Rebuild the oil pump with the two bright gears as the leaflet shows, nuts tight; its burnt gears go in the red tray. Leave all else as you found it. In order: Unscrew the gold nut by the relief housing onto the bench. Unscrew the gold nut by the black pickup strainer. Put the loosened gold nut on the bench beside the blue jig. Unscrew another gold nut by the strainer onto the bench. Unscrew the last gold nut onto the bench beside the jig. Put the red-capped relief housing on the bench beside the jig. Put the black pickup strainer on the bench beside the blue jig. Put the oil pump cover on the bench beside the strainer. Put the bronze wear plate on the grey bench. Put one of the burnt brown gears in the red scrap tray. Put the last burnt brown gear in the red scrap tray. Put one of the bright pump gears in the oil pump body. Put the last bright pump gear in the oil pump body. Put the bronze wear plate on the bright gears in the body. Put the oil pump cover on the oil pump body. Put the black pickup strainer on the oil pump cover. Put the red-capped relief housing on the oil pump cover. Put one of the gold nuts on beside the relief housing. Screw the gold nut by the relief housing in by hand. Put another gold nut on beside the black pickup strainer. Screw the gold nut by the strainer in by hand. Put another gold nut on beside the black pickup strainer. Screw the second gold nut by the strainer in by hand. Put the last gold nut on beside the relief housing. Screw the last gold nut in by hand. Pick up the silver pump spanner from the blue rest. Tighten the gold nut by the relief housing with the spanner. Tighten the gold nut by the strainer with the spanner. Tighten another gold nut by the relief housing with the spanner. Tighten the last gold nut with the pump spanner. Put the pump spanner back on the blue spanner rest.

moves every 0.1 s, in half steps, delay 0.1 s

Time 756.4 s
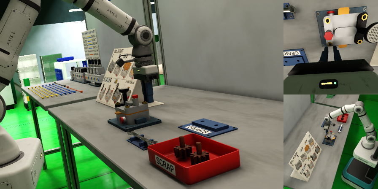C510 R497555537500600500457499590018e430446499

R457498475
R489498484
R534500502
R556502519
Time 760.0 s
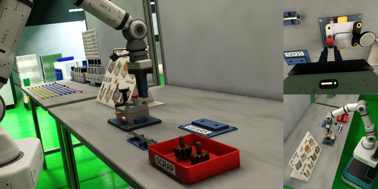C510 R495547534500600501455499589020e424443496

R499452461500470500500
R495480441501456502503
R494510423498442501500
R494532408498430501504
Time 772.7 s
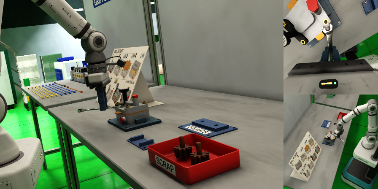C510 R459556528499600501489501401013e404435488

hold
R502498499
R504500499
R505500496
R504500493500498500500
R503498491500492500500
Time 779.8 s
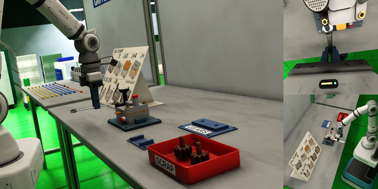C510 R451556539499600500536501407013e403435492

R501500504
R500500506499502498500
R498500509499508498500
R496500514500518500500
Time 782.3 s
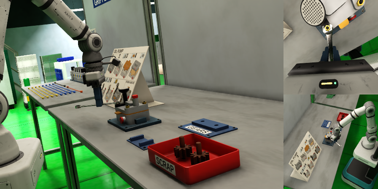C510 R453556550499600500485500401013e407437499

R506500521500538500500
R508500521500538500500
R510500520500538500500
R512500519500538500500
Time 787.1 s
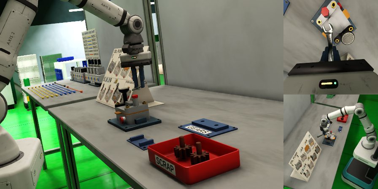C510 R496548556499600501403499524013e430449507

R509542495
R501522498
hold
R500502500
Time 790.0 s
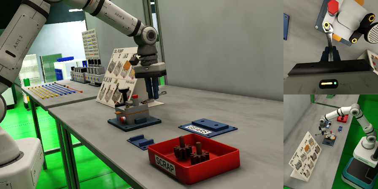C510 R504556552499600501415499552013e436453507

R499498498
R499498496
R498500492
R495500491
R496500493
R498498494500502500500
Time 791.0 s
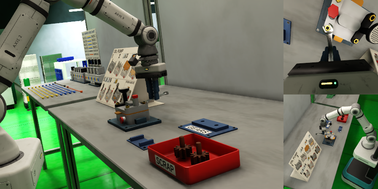C510 R505556548500600501423499564013e437453506

R516500483500540500500
R513500481500540500500
R513500480500540500500
R513500480500540500500
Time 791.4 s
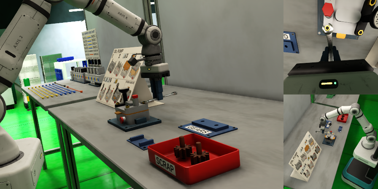C510 R509556545500600501444499583013e438453504

R510500478500540500500
R510500476500540500500
R507500475500540500500
R505500475500540500500
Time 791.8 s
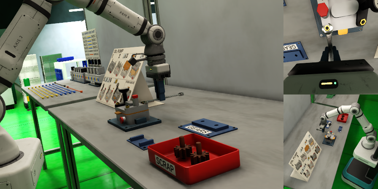C510 R511556541500600501469499595013e439453502

R505500474500540500500
R502500472498542501500
R500500473498542501500
R500500471498542501500
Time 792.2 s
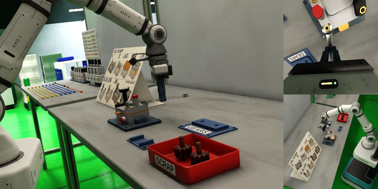C510 R512556537500600501497499600013e439453500

R498500471498542501500
R495500470498542501500
R493500471498542501500
R491500471498542501500
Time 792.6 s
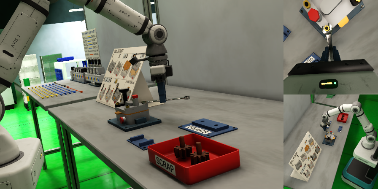C510 R512556532500600501524499597013e438451498

R490500472498542501500
R488500472498544501500
R485500471498544501500
R483500472498544501500
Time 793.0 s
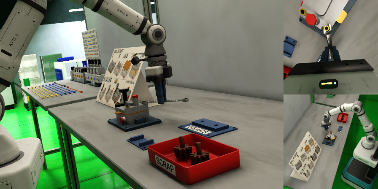C510 R510556528500600501550499586013e437450496

R481500472498544501500
R480500475499542502500
R484500482499528502500
hold
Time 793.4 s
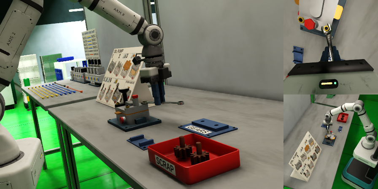C510 R508556524501600501571498571013e435448494

R491500490497508503500
hold
hold
R494500493497502503500
R494500495499496502500
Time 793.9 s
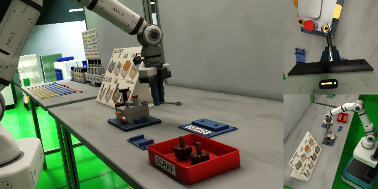C510 R508556524501600501571499570013e435448494

R500500500499488502500
R505500503498484501500
R513498500498486501500
R517498495500492500500
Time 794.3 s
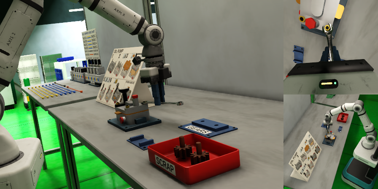C510 R509556524500600500565500576013e436449495

R517498493
R511496495500498500500
R504482501500496500500
R498466509500488500500
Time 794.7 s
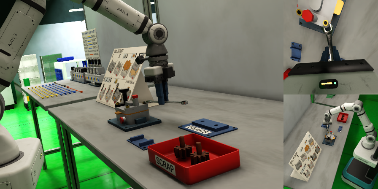C510 R512555524500600500563500578013e438450495

R487456533500466500500
R476458561500442500500
R470464580500424500500
R469468586500416500500
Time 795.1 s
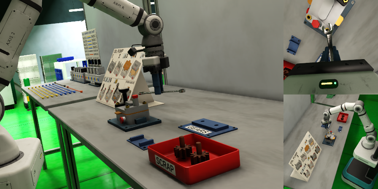C510 R507546535500600500529500596013e433448498

R467470587500412500500
R465472587500412500500
R465472587500412500500
R467472587500414500500
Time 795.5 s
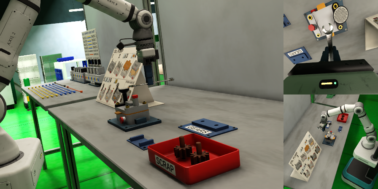C510 R500540553500600500465500593013e429448505

R469476586500416500500
R470484582501420502500
R472502569501430502500
R479522554502444499500
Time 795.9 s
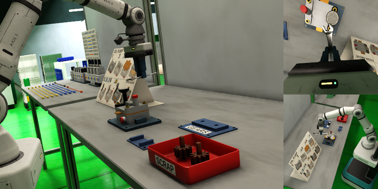C510 R494537570500600500419500558013e428450512

R486546538502462499500
R492564523500478500500
R497570509500490500500
R497562503
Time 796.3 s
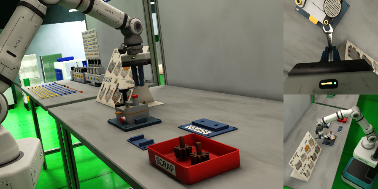C510 R492549576500600500409500541013e430454518

R498542499
R499522498
R499508498
hold
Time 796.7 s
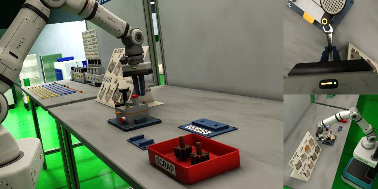C510 R491556576500600501409500541013e431456519

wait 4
R501500498
R501500496
R502498493
R505498494500504500500
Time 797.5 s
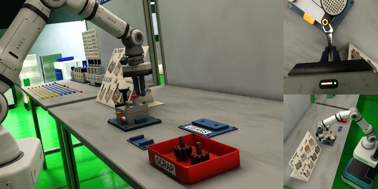C510 R492556575500600501409500541013e432456518

R508500493500508500500
R512500492500518500500
R517498489500526500500
R519498486500530500500
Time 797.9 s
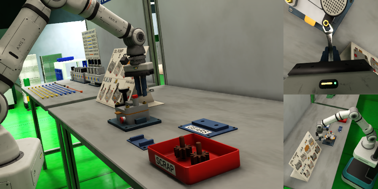C510 R494556574500600501415499553013e433456518

R519500486500530500500
R513500488500522500500
R505500490499514498500
R500498494499506498500
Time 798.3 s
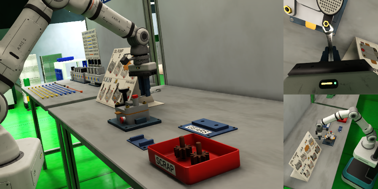C510 R497556571500600501426499567013e434456517

hold
hold
hold
R498500499
R496500495
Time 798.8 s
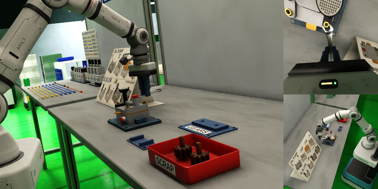C510 R497556571500600501426499567013e434456517

R496500493
R496500493
R496500493
R498500494500504500500
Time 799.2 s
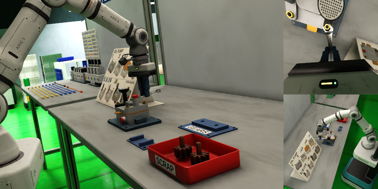C510 R496556569500600501426499567013e433455516

R503500491500516500500
R511500486500528500500
R512498484500536500500
R512498484500536500500
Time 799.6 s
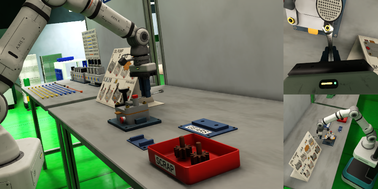C510 R498556567500600501439499579013e434455515

R509498483500536500500
R509498481500538500500
R509498481498538501500
R506498479498538501500
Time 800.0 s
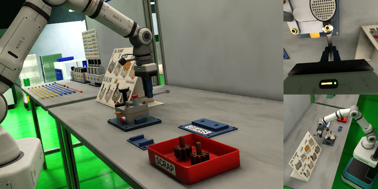C510 R500556563500600501462499593013e435455513

R506498479498538501500
R504498478500538500500
R503498476500538500500
R501498477500538500500
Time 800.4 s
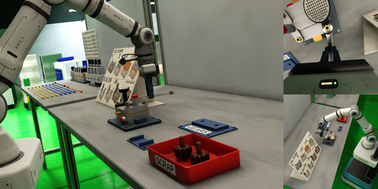C510 R502556559500600501489499599013e435454511

R499498477500538500500
R497498476500538500500
R497498476498538501500
R495498475499538502500
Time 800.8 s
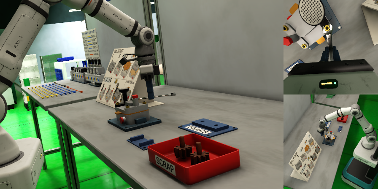C510 R502556555501600501515499599013e435453509

R493498475499540502500
R491498476498540501500
R491498476498540501500
R488498474499540502500
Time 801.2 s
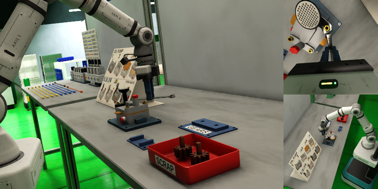C510 R501556550501600501540499591013e434451506

R486498475499540502500
R484498475499540502500
R483498478499540502500
R481498478499542502500
